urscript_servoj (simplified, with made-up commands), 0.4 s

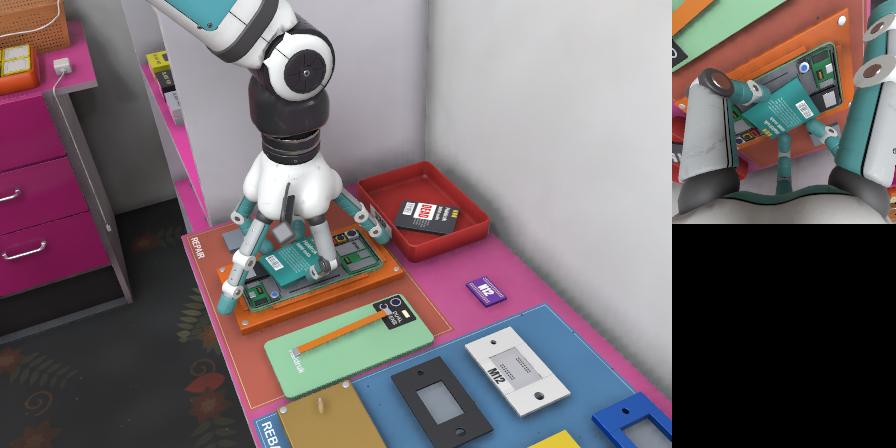R joints -15 33 105 5 45 -97, 552 149 27, -7 5 -100, -30 95 7, 59, tips 0 -38 140, 108 -35 134, 22 31 140, -21 30 139, -103 -34 138. Torso joints 662. Base. Camera 476 -384 491, 18 76 -62, 96 -29 -7
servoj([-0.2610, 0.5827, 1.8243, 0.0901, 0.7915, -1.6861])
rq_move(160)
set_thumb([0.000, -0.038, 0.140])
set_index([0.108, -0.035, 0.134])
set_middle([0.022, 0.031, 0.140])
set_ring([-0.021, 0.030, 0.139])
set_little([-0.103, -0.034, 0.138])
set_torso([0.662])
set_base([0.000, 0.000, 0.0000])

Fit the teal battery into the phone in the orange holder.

servoj([-0.2386, 0.5842, 1.8230, 0.1180, 0.7881, -1.6159])
rq_move(185)
set_thumb([0.000, -0.033, 0.138])
set_middle([0.021, 0.027, 0.139])
set_ring([-0.020, 0.026, 0.139])
set_base([0.000, 0.000, 0.0001])
